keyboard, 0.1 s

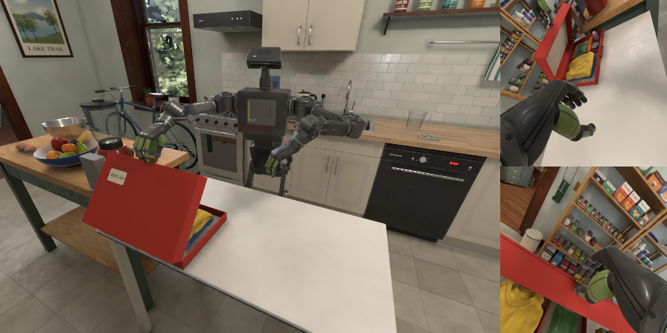R -360 348 744, -15 93 -34, -39 -37 -84, 22, tips 15 28 124, 21 65 125, 4 65 125, -12 66 122, -28 68 109. L 121 429 805, -1 100 0, 99 1 13, 46, tips 15 -16 125, 21 -77 125, 4 -78 125, -12 -78 122, -27 -79 110. Base. Camera 1469, 0 45 89, 100 -1 0

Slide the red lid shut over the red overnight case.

R> d2 f3 w6 k1 x1
